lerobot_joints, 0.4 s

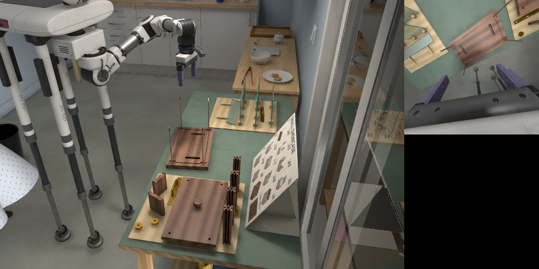R joints -75 112 72 107 64 100 143, 655 122 346, 0 0 -100, 0 -100 0, 110. Torso joints 648. Base. Camera 1329 -1117 965, -37 75 -55, 90 43 -1
{"j1.pos": -75.2, "j2.pos": 111.8, "j3.pos": 71.8, "j4.pos": 106.8, "j5.pos": 63.5, "j6.pos": 99.8, "j7.pos": 142.6, "grip.pos": 100, "t1.pos": 647.7, "forward.pos": 0.0, "left.pos": 0.0, "turn_left.pos": 0.0}

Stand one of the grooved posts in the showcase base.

{"j1.pos": -75.1, "j2.pos": 111.8, "j3.pos": 71.8, "j4.pos": 106.8, "j5.pos": 63.5, "j6.pos": 99.8, "j7.pos": 142.6, "grip.pos": 100, "t1.pos": 647.7, "forward.pos": 48.1, "left.pos": -73.4, "turn_left.pos": 4.3}
